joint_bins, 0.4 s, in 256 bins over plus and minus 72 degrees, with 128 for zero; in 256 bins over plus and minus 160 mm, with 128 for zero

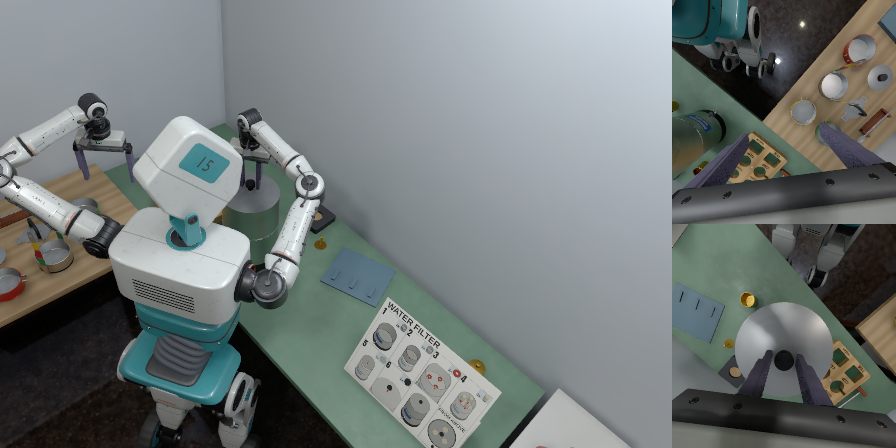R joints 111 5 -90 65 -72 101 -126, 498 -2 352, 0 0 -100, -13 99 0, 43. L joints 10 116 20 113 -54 104 -131, 301 386 406, 0 0 -100, -32 95 0, 128. Torso joints 352. Base. Camera -756 -521 1586, 69 11 -72, 28 -95 11

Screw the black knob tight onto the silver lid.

129 128 126 128 130 126 123 52 128 128 128 128 128 128 128 255 128 128 128 128
